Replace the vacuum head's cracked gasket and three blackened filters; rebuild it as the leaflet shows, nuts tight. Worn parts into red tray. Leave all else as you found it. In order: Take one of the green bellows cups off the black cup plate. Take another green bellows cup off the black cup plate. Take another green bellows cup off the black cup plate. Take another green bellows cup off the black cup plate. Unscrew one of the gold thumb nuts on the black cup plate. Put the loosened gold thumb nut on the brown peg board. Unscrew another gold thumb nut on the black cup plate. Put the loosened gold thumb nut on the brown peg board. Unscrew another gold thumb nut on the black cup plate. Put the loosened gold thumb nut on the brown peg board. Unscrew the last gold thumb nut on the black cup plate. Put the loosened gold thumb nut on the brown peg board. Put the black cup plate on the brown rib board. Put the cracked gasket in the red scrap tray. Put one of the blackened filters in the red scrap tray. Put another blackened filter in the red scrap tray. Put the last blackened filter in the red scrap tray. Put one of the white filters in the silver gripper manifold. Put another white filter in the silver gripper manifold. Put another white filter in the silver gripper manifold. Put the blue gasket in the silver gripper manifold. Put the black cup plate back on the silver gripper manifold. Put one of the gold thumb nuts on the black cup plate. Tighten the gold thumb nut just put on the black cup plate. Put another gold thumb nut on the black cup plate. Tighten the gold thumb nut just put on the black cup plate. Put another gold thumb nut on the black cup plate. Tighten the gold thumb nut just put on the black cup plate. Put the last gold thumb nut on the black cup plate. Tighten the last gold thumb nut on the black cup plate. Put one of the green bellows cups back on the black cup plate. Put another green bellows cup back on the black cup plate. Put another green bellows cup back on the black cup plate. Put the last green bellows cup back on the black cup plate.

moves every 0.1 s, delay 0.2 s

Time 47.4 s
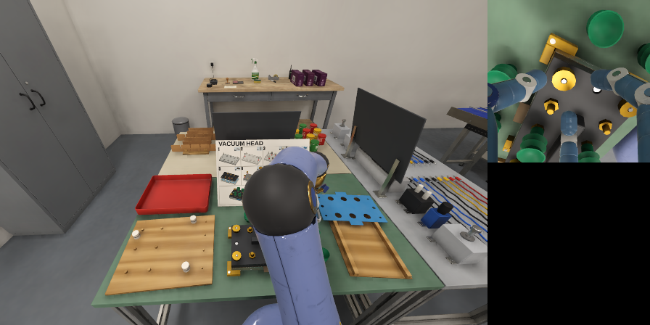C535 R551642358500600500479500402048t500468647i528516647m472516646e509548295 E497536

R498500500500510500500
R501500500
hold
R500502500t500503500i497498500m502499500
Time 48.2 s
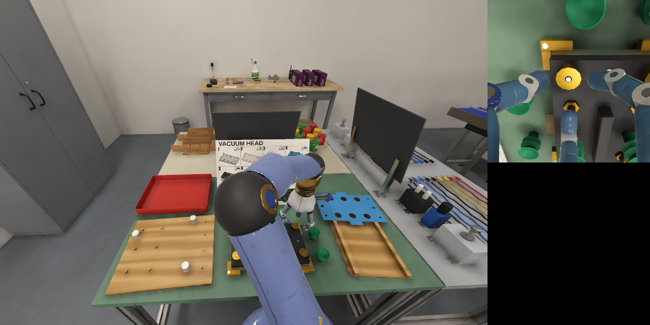C535 R550647358500600500454500411041t500472647i524514647m475515646e500556300 E497536

R501511499t500501500i499500500m501499500
Rt500506498i493496497m507496498
Rt500497501i505503502m497502502
Ri504502501
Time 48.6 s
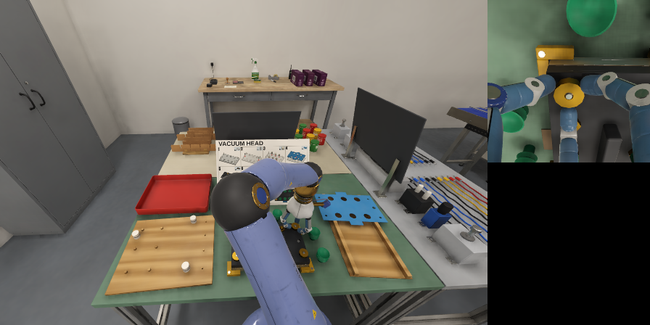C535 R550652358500600500454500411031t500476646i519511645m479512645e499558303 E497536

hold
Rt500501501i499499501m501499501
Rt500504500i497498500m504498500
Rt500504500i496498500
Rt500505500i496498500m505497500
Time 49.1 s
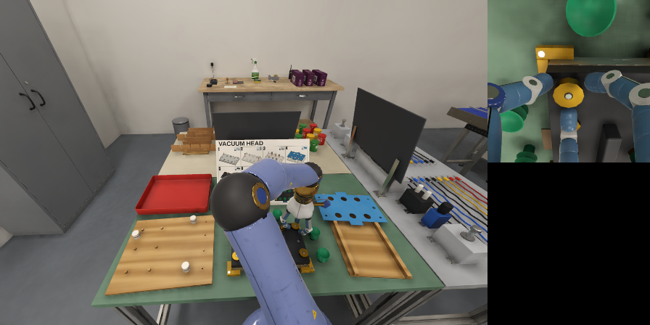C535 R550652358500600500454500411034t500475646i522513647m478513647e499557303 E497536

Rt500504500i496498500m504498500
Rt500504500i496498500m500499500
R500500500t500501500i499499500m502499499
Rt500505498i493496497m508495497
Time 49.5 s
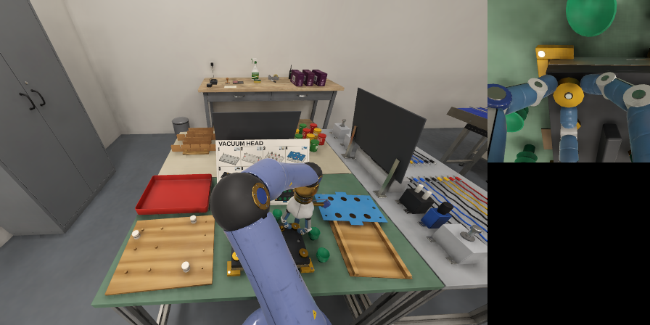C535 R550652358500600500454500411025t500480647i518510647m482510647e499557303 E497536

Rt500509496i489493494m514492494
Ri488493494
R500500500500496500500t500509496m512493494
R500500500500476500500
R500499500500455500500
R501499500500446500500t500509496i489493494m512493494
R500499501500444500500t500511495i487492493m514492493
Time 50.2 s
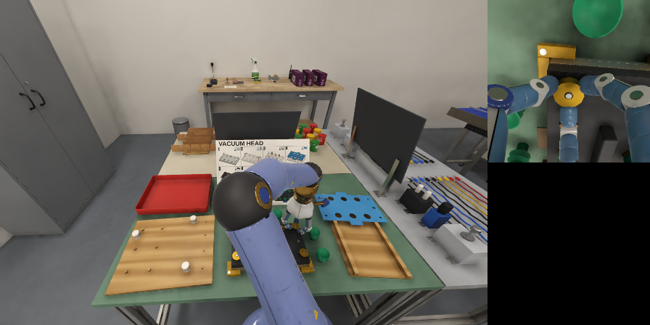C535 R550652358500600500477500403023t500480646i517510646m483510647e503554301 E497536

R500499501500445500500t500512495i486490492m516491492
R500499500501444500500t500512494i485490491m517491491
R500499500501444500500
R500499501500444500500
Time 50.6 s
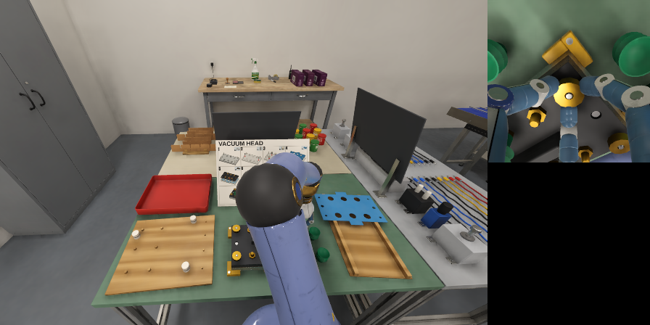C535 R550652358500600500557500418023t500481646i517511646m483510647e513548298 E497536

R500499501500444500500
R500499500501444500500
R500499500501445500500i487489492
R500499500500445500500
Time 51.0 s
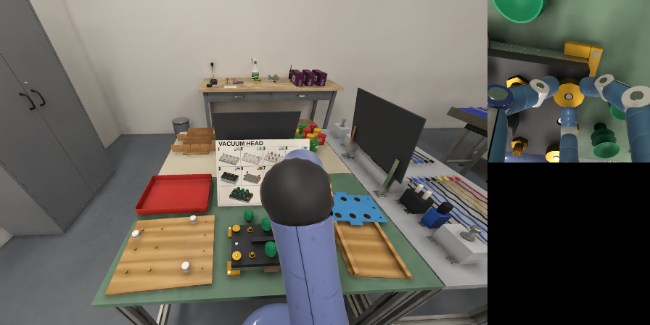C535 R550652358500600500599500489023t500481646i516511646m483510647e521545296 E497536

R500498501500444500500
R500498501500444500500e508498499
R500498500500444500500
R500499500500444500500
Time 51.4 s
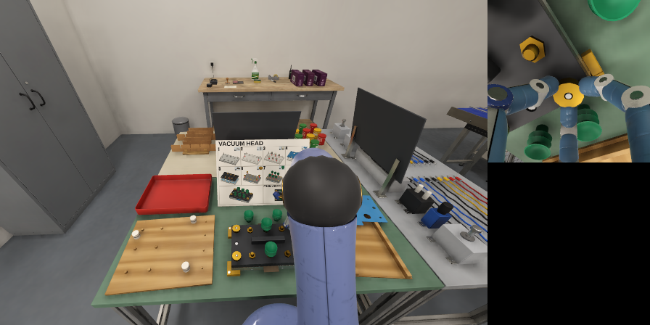C535 R550652358500600500574500567023t500480646i516510646m483510647e526544295 E497536

R500499500500444500500
R500498500500444500500
R500498500500445500500
R500498500500444500500
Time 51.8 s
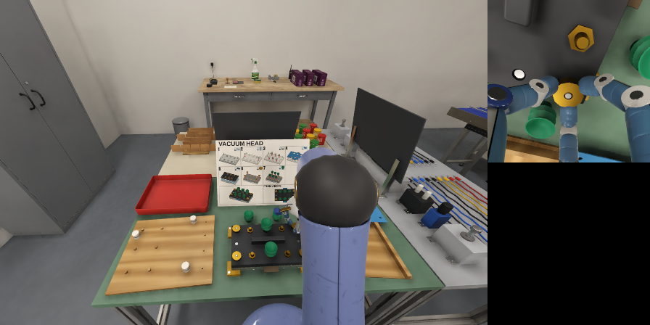C535 R550652358500600500499500600023t500480646i516510646m483510646e531543294 E497536

R500498500500444500500
R501498500500444500500
R501498500500444500500
R500498500500445499500
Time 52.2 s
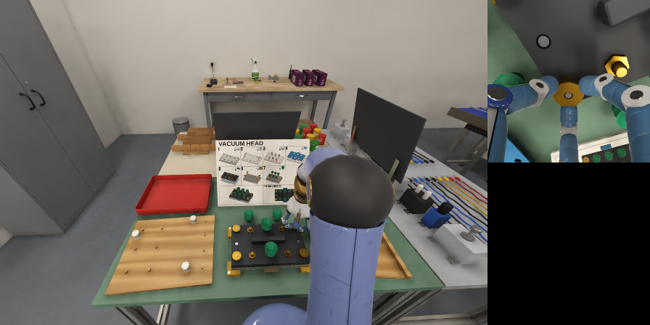C535 R550652358500600500424500565023t500480646i517510646m483510646e534543293 E497536

R500498500500444499500
R501498500500444500500i486489492m515490491
R501498500500443500500
R501498500500444500500
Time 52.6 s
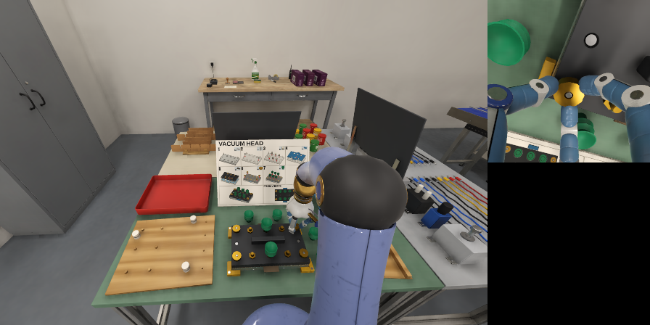C535 R550652358500600500401500487023t500480646i517510646m484510646e537542293 E497536

R501498500500444500500
R501498500500447499500e502500498
R501498500501467499500
R501498500500488500500
